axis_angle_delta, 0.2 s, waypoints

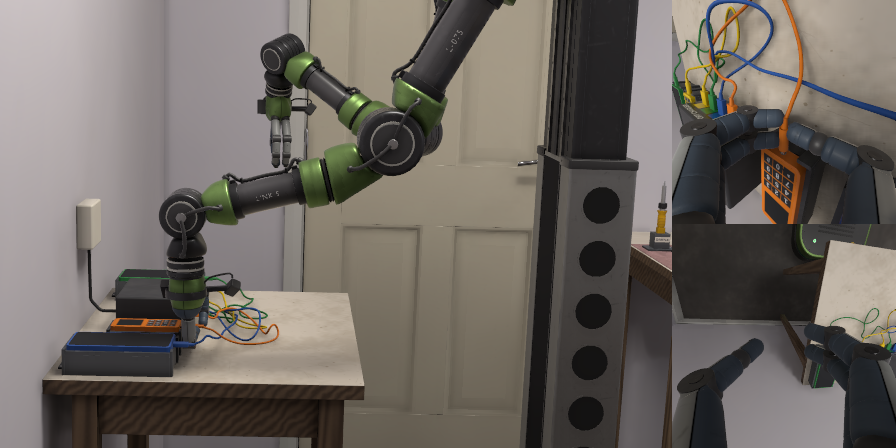R 442 -452 1083, -3 17 -99, -17 97 17, 40, tips 0 -29 145, 12 28 147, -12 28 147. L 563 129 855, -6 -64 -76, 3 76 -64, 2, tips 0 10 127, 12 -8 130, -12 -9 130. Base. Camera 394 1845 1347, -4 -98 -17, -100 3 3

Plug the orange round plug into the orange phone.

right position: 0.1 0.0 0.0; gripper: 4.0; thumb: 0.0 0.0 0.0; index: 0.0 0.0 0.0; middle: 0.0 0.0 0.0
left position: 0.9 0.0 0.1; rotation: -0.01 -1.00 -0.09 0.2; gripper: 0.0; thumb: 0.0 -1.4 -1.0; index: 0.0 1.2 -0.7; middle: 0.0 1.3 -0.8
base: 0.0 0.0 0.0
